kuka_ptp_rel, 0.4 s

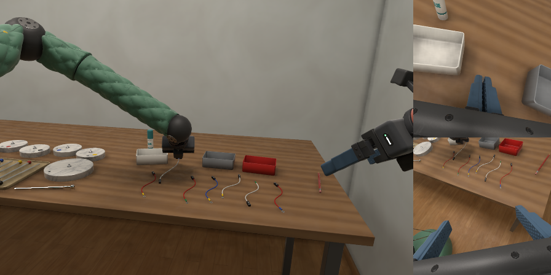R joints 53 51 -23 108 -79 87 -27, 756 -301 251, 22 71 -67, 95 -30 0, 110. L joints -63 145 43 98 62 -72 -62, 913 346 44, 48 53 -70, 74 -67 -1, 3. Torso joints 518. Camera 235 -443 432, 69 66 -29, 70 -72 3

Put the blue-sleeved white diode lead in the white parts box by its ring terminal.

R: PTP_REL {A1 0.01, A2 -0.06, A3 -0.05, A4 -0.02, A5 -0.05, A6 -0.02, A7 0.02}
L: PTP_REL {A1 6.98, A2 -4.22, A3 0.85, A4 3.80, A5 0.64, A6 4.03, A7 -11.48}
L: GRIP(0.0)
